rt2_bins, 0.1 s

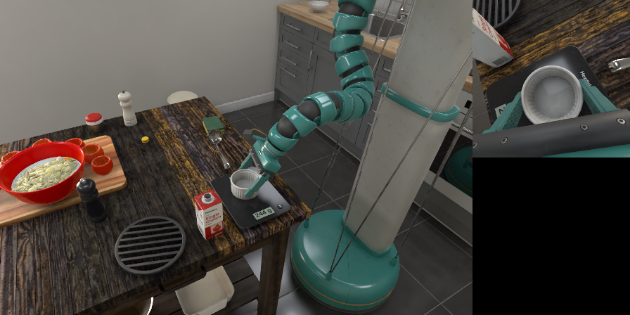R 633 24 53, 57 -14 -81, -25 -97 0, 88. Camera 978 631 702, -36 -69 -62, -89 46 0

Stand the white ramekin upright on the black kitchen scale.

0 128 128 128 128 128 128 65
